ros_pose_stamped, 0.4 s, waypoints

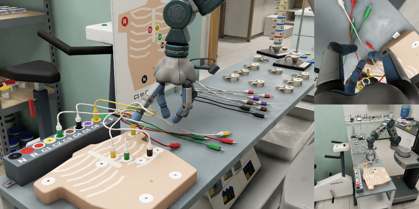R 511 5 95, 2 8 -100, 20 98 8, 147, tips 0 -47 157, 18 0 157, 0 119 142, -18 0 157. Base. Camera 35 651 459, 58 -72 -39, -78 -63 0
pose: {position: {x: 0.5112, y: 0.0053, z: 0.0946}, orientation: {x: 0.099, y: 0.994, z: 0.041, w: 0.005}}
gripper: {position: 0.1471}
thumb: {thumb_x: 0.0000, thumb_y: -0.0474, thumb_z: 0.1574}
index: {index_x: 0.0180, index_y: 0.0000, index_z: 0.1571}
middle: {middle_x: 0.0000, middle_y: 0.1187, middle_z: 0.1425}
ring: {ring_x: -0.0177, ring_y: 0.0000, ring_z: 0.1571}
base: {forward: 0.0000, left: 0.0000, turn_left: 0.000}

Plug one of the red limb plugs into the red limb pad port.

pose: {position: {x: 0.5114, y: 0.0115, z: 0.0938}, orientation: {x: 0.095, y: 0.995, z: 0.042, w: 0.006}}
gripper: {position: 0.1475}
thumb: {thumb_x: 0.0000, thumb_y: -0.0476, thumb_z: 0.1575}
index: {index_x: 0.0176, index_y: 0.0000, index_z: 0.1571}
middle: {middle_x: 0.0000, middle_y: 0.1190, middle_z: 0.1423}
ring: {ring_x: -0.0173, ring_y: 0.0000, ring_z: 0.1570}
base: {forward: 0.0002, left: 0.0000, turn_left: 0.001}
